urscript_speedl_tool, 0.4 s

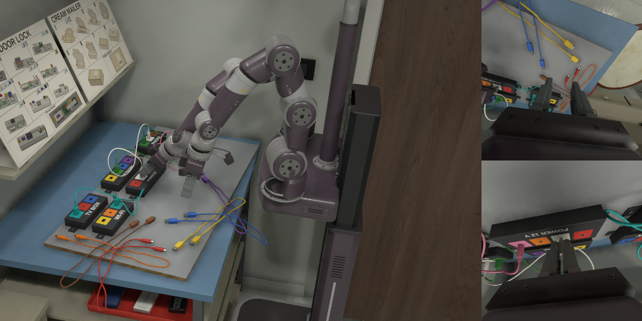R -282 1000 1588, -64 74 20, -28 1 -96, 11. L -106 871 1294, -24 97 3, -10 0 -100, 36. Base. Camera 1074, 3 51 86, 100 -6 0

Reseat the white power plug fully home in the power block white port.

speedl(in_tool([0.008, 0.000, 0.008, 0.00, 0.00, 0.00]), a=5) # right
rq_move(250) # right
speedl(in_tool([0.000, 0.000, 0.000, 0.00, 0.00, 0.00]), a=5) # left
rq_move(156) # left
set_base([0.000, 0.000, 0.000])
